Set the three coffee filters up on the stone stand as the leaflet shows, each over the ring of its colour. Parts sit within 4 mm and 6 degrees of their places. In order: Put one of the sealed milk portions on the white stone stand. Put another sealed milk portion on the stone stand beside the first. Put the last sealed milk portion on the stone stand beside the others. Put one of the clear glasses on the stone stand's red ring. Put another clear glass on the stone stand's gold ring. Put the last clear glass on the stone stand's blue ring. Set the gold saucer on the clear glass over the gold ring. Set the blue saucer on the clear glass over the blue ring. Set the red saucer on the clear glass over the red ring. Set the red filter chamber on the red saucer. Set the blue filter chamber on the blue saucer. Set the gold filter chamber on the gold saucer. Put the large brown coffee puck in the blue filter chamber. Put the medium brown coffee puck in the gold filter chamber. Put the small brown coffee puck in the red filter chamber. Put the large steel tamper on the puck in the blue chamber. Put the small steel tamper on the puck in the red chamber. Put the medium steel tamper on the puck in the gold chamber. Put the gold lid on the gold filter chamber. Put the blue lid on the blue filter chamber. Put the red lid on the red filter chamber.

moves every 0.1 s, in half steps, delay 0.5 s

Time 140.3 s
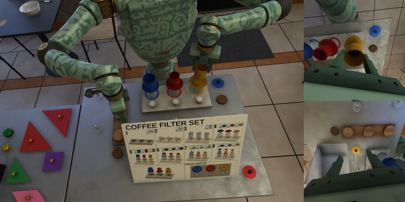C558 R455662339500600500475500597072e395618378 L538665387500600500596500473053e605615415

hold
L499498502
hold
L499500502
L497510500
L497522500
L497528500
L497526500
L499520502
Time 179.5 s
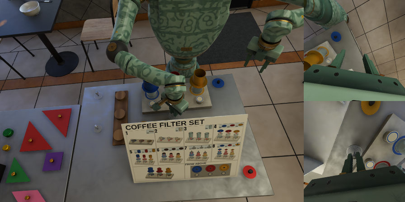C558 R507692350500600499431501572012e450637396 L592661383500600500581500441054e655615417

R461416556
R458422561
R453434567
R449450572
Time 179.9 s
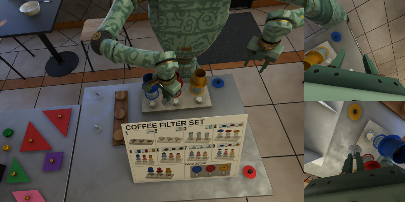C558 R499671361500600499431501572012e438626397 L592661383500600500581500441054e655616417

R455474564
R466494550e464500533
R481512528
R490520513
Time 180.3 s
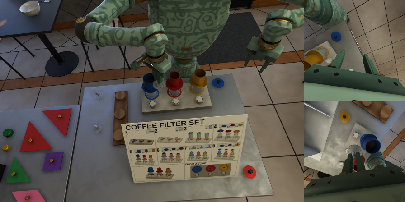C558 R490655372500600499431501572012e426613402 L592661383500600500581500441054e655616417

R496518505
hold
hold
R502500501
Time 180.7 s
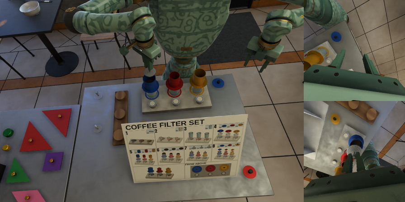C558 R482650384500600499431501572012e416608411 L592661384500600500581500441054e655615417

hold
hold
R499500502
hold
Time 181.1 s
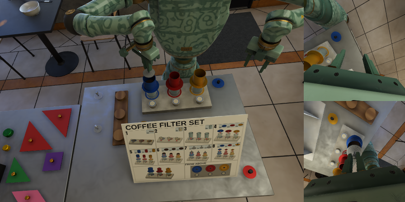C558 R481654385500600500431500572012e414610412 L592661384500600500581500441054e655615417

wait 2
R498510499
R496524499
R494530498
R496528499
R498522499
R500516500
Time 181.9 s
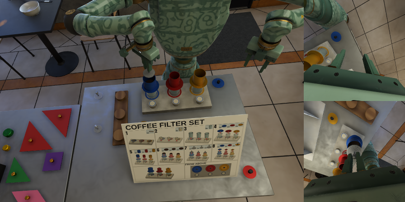C558 R481654385500600500431500572012e414611412 L592661384500600500581500441054e655615417

R502512501
R500512503
R499516502
R499520502
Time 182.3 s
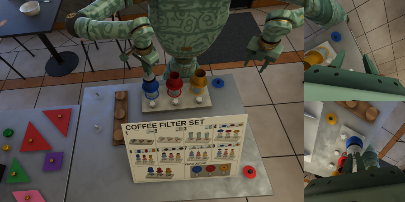C558 R480659384500600500431500572012e414615413 L592661384500600500581500441054e655615417

R500526500
R500528500
R500526500
R499524502
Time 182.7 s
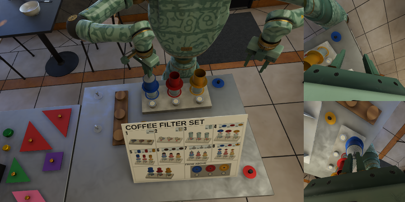C558 R480663384500600500431500572012e414617413 L592661384500600500581500441054e655615417

R499518502
R500512503
hold
hold
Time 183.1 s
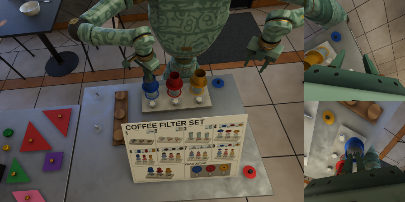C558 R480668384500600500431500572012e414621413 L592661384500600500581500441054e655615417

R500500500500500500510
R500500500500500500506
hold
hold
